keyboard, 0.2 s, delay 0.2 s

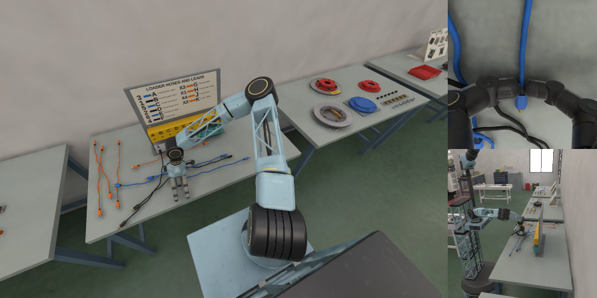R -273 909 482, -13 98 -12, 36 -6 -93, 2, tips 0 -15 157, 30 124 157, 0 11 159, -30 123 158. Base. Camera 914, 0 78 62, 100 0 0

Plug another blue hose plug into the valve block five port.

> d1 r8 w1 x2 thumb 0 -2 2 index 0 -6 5 middle 0 3 3 ring 0 -5 4
